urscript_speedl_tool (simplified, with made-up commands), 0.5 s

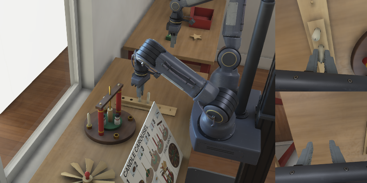R 231 862 1701, 0 100 0, -29 0 -96, 36. L 57 1037 1461, 0 100 0, -53 0 -85, 13. Base. Camera 1873, 2 57 82, 100 -4 0

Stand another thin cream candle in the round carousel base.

right: speedl(in_tool([0.000, 0.000, 0.000, 0.00, 0.00, 0.00]), a=5)
right: rq_move(171)
left: speedl(in_tool([0.008, 0.030, -0.079, 0.00, 0.00, 0.00]), a=5)
left: rq_move(234)
set_base([0.000, 0.000, 0.000])
